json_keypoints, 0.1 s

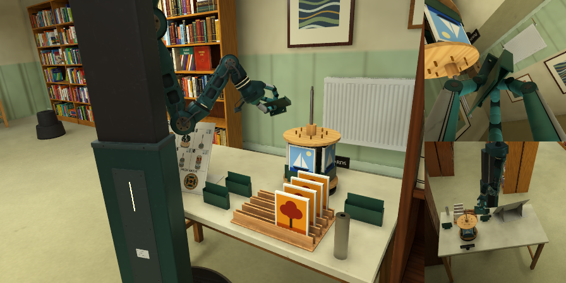R 325 -355 1068, 71 -53 -47, 62 16 76, 14, tips 0 -25 153, 9 5 148, -9 5 150. Base. Camera -884 -548 1333, 88 34 -32, 33 -94 -8
{"arm": {"points": [239.4, -291.7, 1124.1, 314.1, -357.6, 1055.0, 335.3, -352.0, 1081.1], "thumb": [0.0, -24.9, 152.7], "index": [9.2, 5.3, 148.2], "middle": [-9.1, 5.2, 149.8]}, "base": [0.0, 0.0, 0.000]}

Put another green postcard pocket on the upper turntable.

{"arm": {"points": [247.9, -308.2, 1136.2, 326.3, -362.3, 1062.6, 340.6, -354.7, 1074.9], "thumb": [0.0, -6.5, 145.5], "index": [-0.8, -0.6, 141.6], "middle": [4.0, -2.7, 140.8]}}
